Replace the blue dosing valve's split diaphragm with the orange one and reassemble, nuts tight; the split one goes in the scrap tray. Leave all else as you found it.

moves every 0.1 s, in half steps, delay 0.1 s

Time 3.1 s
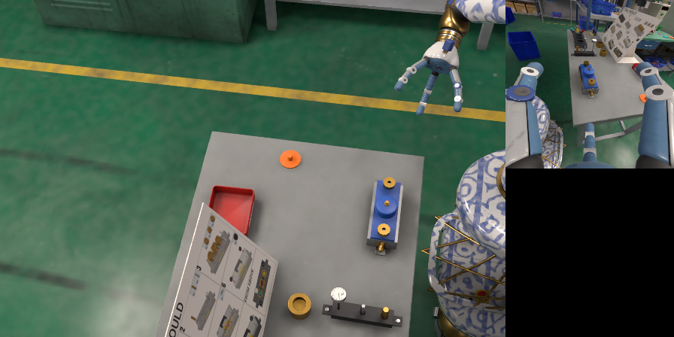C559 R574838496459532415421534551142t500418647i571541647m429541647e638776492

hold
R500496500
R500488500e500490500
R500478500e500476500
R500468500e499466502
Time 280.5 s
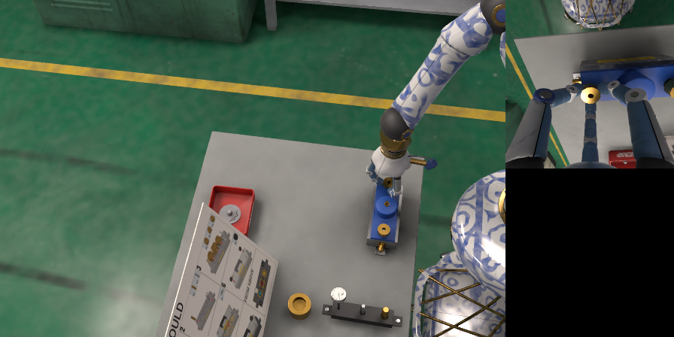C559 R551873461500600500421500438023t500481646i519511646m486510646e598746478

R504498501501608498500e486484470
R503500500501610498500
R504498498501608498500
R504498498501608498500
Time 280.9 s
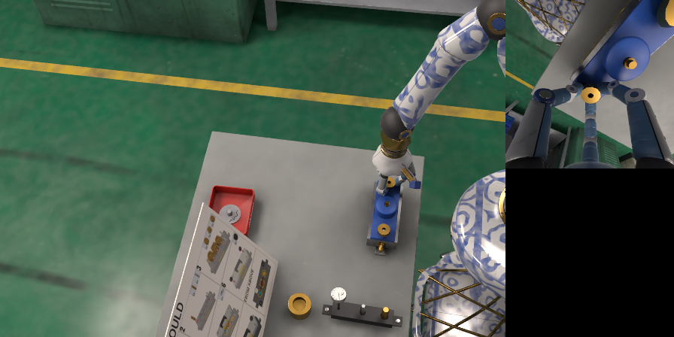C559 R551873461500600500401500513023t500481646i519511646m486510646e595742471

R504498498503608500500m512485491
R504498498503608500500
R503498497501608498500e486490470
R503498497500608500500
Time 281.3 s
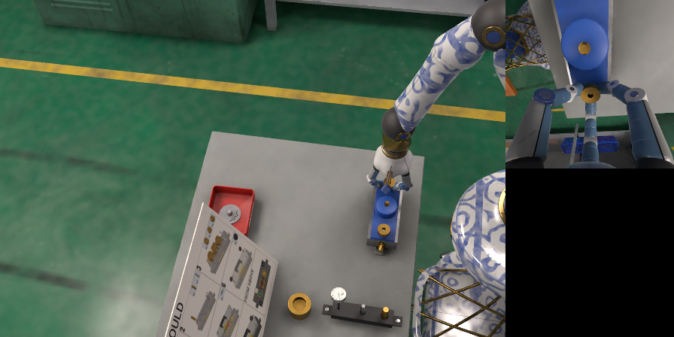C559 R552873461500600500439500579023t500481646i520510646m486510646e591739463

R501498496502608501500i483495492m511484491
R500498494503608500500
R498498499501602498500i479499492m512490492
R497498500500590500500
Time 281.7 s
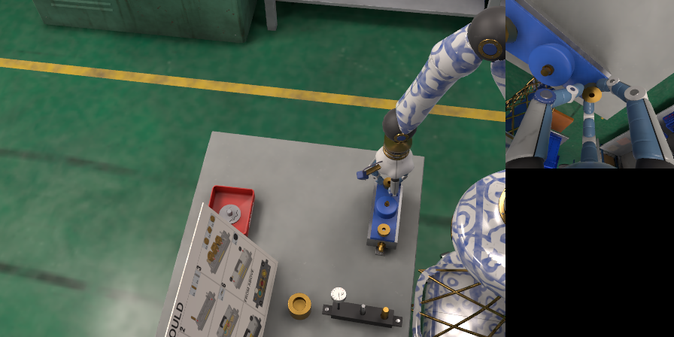C559 R552873460500600500513500599022t500482646i523506646m486506645e588737456

R497498500502572501500i477502492e493498486
R496498502502552501500
R497498503500532500500i476504492m511486492
hold
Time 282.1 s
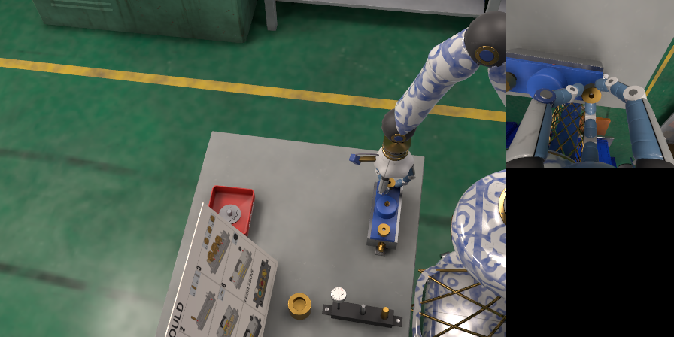C559 R551873460500600500556500583023t500482646i521505646m485511646e586736452

R502500501500504500500i478506492m512483491
hold
Rt501511495m512482490
Rt500506498i489502497m507492496
Rt500501500i500499500m501500500
R504498501t500499500i501501500m499500500
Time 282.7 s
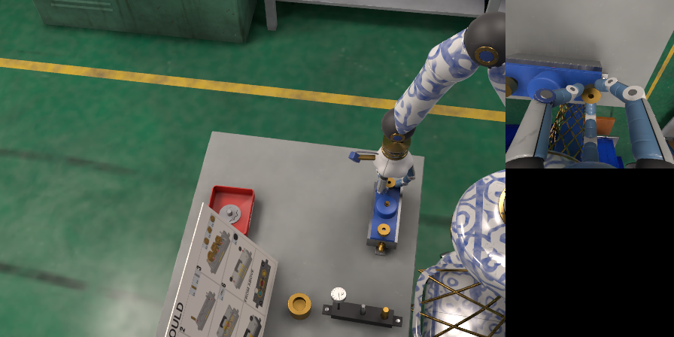C559 R551873460500600500559500581024t500482646i521504646m485511646e586736452

R503498500501498498500t500499500i501502500m498500500
R502498501500490500500t500498499i501503500m498501500
R502494501500476500500t500498499i501502500m497501500
R502492501500454500500t500491499i505507500m492504500
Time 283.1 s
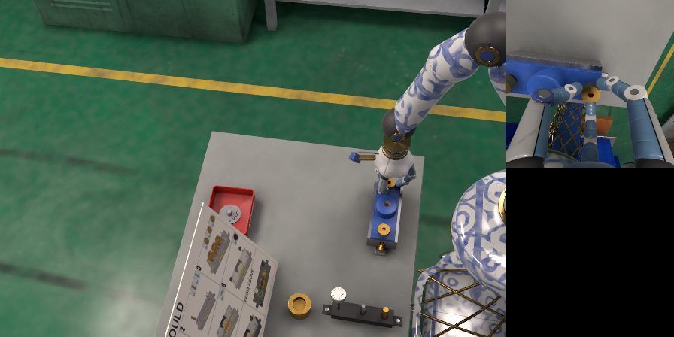C559 R552872460500600500555500584029t500479646i524506646m483512647e586736452

R500494500500432500500t500491500i504508500m492503500
R499496502498420499500t500494500i501506500
R500498503498416499500i499503500
R500498503497414500500i498502500
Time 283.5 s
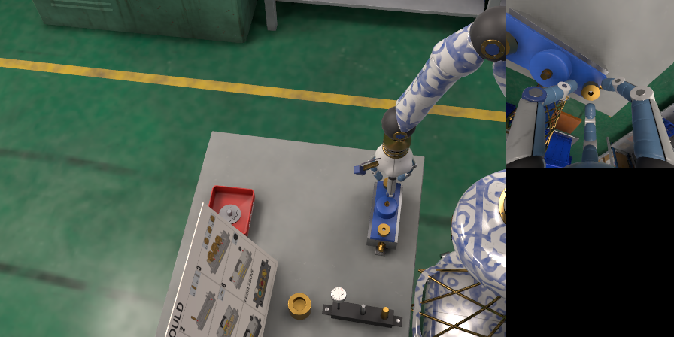C559 R552871461500600500508500600044t500470646i527513646m475515647e588736455

R500498503499414502500i499501500
R500500503499416502500e515508531
R499502502500416500500
R499504502500416500500
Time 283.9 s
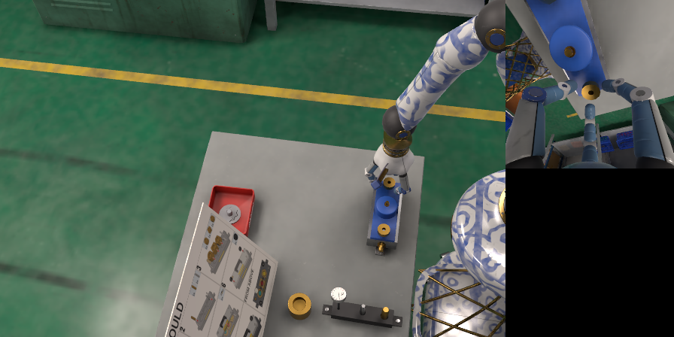C559 R552871461500600500448500585044t500470646i526514646m475515647e591737460

R499504502498416499500
R499504502498426499500
R499506502499444502500
R498506499499464502500e506510518
